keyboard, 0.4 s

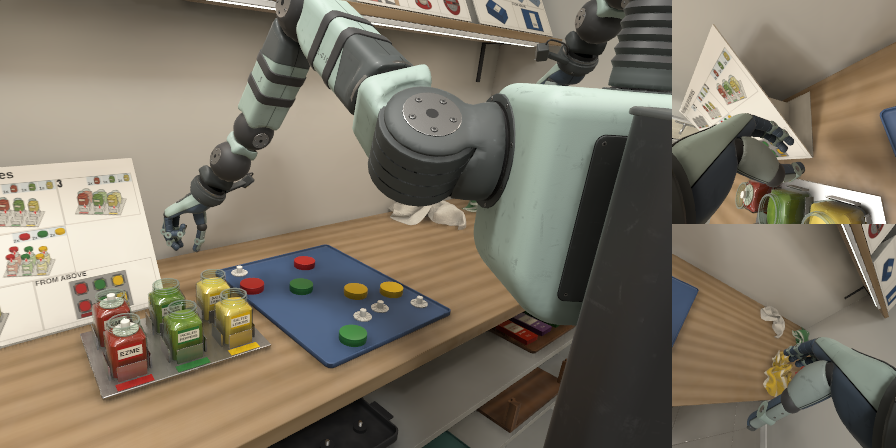R 397 89 908, 0 100 0, -4 0 100, 81, tips 13 -10 103, 18 89 104, 3 90 105, -11 90 102. L -264 360 848, 0 100 -1, 98 -1 -22, 24, tips 12 -20 104, 20 -57 105, 5 -58 105, -9 -34 55. Base. Camera 485, 2 33 94, 100 -7 0

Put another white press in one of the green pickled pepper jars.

L> d43 f33 w82 e7 x1
